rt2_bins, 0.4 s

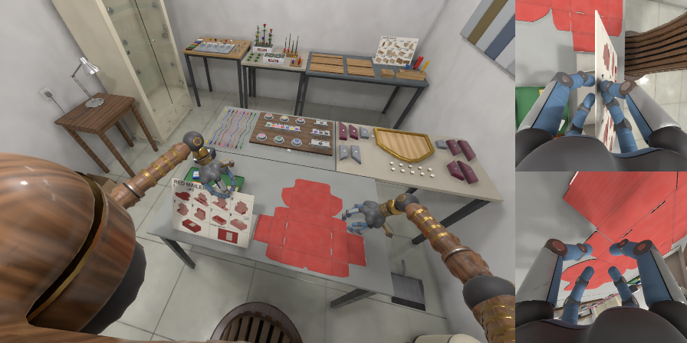R 717 -250 70, -7 51 -86, -11 85 52, 50, tips 0 -35 179, 35 0 179, 0 35 179, -35 0 179. L 537 353 253, -15 -48 -87, -53 -70 48, 20, tips 0 11 180, 27 0 179, 0 -29 179, -12 0 180. Base. Camera 109 29 1029, 60 23 -77, 36 -93 0

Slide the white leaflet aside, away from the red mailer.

0 128 128 128 128 128 128 190 128 128 128 128 128 128 128 128 128 128 128 128 124 166 128 128 128 128 243 128 126 129 125 128 128 128 131 128 128 128 129 128 128 128
